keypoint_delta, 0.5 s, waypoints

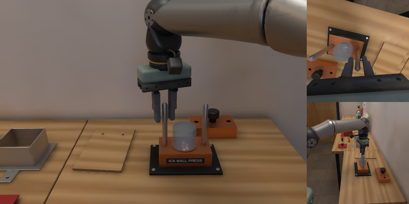R 19 283 559, 0 100 0, -96 0 -29, 24. Base. Camera 409, -1 40 91, 100 2 0

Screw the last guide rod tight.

R500500500490500517509500483 B500500500
